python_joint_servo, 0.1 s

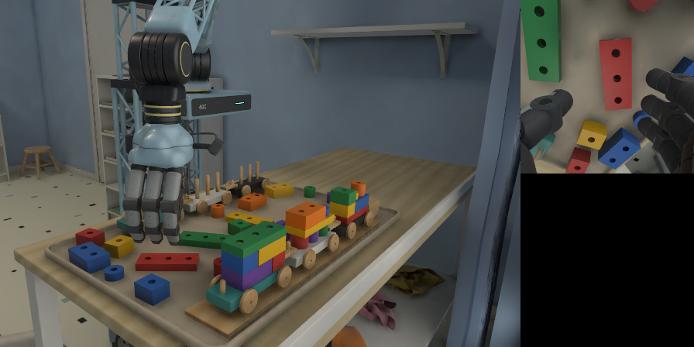R joints 35 55 -24 79 24 51 -3, 586 -607 88, 0 -2 -100, 48 -87 2, 74, tips 0 -50 176, 30 48 178, 0 48 178, -30 48 178. Torso joints 485. Base. Camera 1096 -1063 357, -54 80 -26, 82 57 2
arm.servo_j([0.606, 0.957, -0.411, 1.371, 0.420, 0.882, -0.058])
arm.gripper.move(0.074)
arm.move_thumb(0.000, -0.050, 0.176)
arm.move_index(0.030, 0.048, 0.178)
arm.move_middle(0.000, 0.048, 0.178)
arm.move_ring(-0.030, 0.048, 0.178)
torso.move(0.485)
base.move(0.000, 0.000, 0.000)

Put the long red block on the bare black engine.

arm.servo_j([0.636, 0.995, -0.367, 1.326, 0.404, 0.869, -0.160])
arm.move_thumb(0.000, -0.049, 0.176)
